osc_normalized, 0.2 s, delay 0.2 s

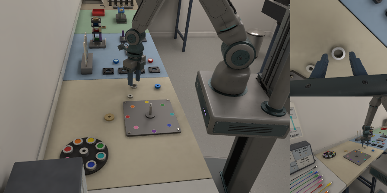R 466 -90 886, 0 0 -100, -57 -82 0, 44. Base. Camera 415 880 1490, 0 -81 -58, -100 -3 5

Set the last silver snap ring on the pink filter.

[0.004, 0.001, -0.032, 0.000, 0.003, -0.013, 0.19, 0.000, 0.000, 0.000]
